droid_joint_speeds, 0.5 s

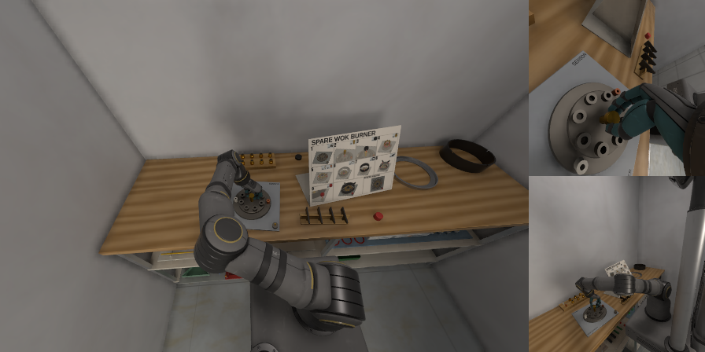R joints -77 66 -71 88 39 81 110, 444 175 64, 7 19 -98, -30 -93 -20, 17, tips 8 23 104, 21 52 105, 6 54 105. Torso joints 525. Base. Camera 18 154 694, 64 -5 -76, -7 -100 0

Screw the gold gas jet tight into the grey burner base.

[0.07, 0.02, 0.01, -0.07, 0.06, 0.12, 0.23, 0.98, 0.008, 0.000, 0.001, 0.000, 0.000, 0.000, -0.001, -0.002, -0.001, 0.000, 0.000, 0.000, 0.000]
